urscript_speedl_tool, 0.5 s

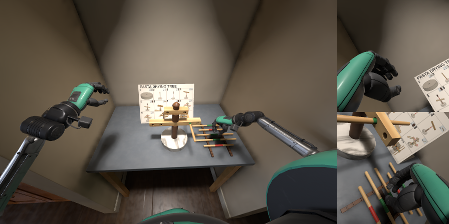R 296 531 419, -1 100 -2, -57 1 82, 12, tips 15 33 124, 23 60 125, 6 61 125, -10 40 66, -21 39 60. L -265 270 400, 20 63 75, -3 77 -63, 20, tips 15 -30 125, 21 -64 125, 4 -64 125, -12 -65 122, -28 -67 109. Base. Head -15 40. Camera 671, 0 67 74, 100 -1 0

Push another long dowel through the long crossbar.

speedl(in_tool([-0.062, 0.006, 0.081, -0.01, -0.03, 0.71]), a=5) # right
rq_move(222) # right
set_thumb([0.000, 0.000, 0.000]) # right
set_index([0.000, 0.000, 0.000]) # right
set_middle([0.000, 0.000, 0.000]) # right
set_ring([0.000, 0.000, 0.000]) # right
set_little([0.000, 0.000, 0.000]) # right
speedl(in_tool([0.000, 0.000, 0.000, 0.00, 0.00, 0.00]), a=5) # left
rq_move(202) # left
set_thumb([0.000, 0.000, 0.000]) # left
set_index([0.000, 0.000, 0.000]) # left
set_middle([0.000, 0.000, 0.000]) # left
set_ring([0.000, 0.000, 0.000]) # left
set_little([0.000, 0.000, 0.000]) # left
set_base([0.000, 0.000, 0.000])
set_head([0.00, 0.00])
